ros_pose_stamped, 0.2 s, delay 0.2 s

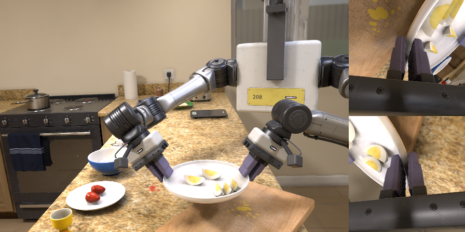R 646 -222 118, -8 59 -80, 9 -80 -60, 9. L 584 -24 120, 27 -54 -80, 36 -71 60, 9. Base. Camera 1282 84 442, -89 -38 -24, -38 92 -5
right_pose: {position: {x: 0.6459, y: -0.2221, z: 0.1181}, orientation: {x: -0.947, y: -0.057, z: 0.021, w: 0.315}}
right_gripper: {position: 0.0088}
left_pose: {position: {x: 0.5842, y: -0.0236, z: 0.1199}, orientation: {x: 0.921, y: 0.222, z: 0.074, w: 0.310}}
left_gripper: {position: 0.0091}
base: {forward: 0.0000, left: 0.0000, turn_left: 0.000}

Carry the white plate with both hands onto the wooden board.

right_pose: {position: {x: 0.6460, y: -0.2242, z: 0.1200}, orientation: {x: -0.947, y: -0.059, z: 0.019, w: 0.317}}
right_gripper: {position: 0.0002}
left_pose: {position: {x: 0.5843, y: -0.0239, z: 0.1211}, orientation: {x: 0.921, y: 0.223, z: 0.075, w: 0.311}}
left_gripper: {position: 0.0001}
base: {forward: 0.0031, left: 0.0012, turn_left: 0.063}
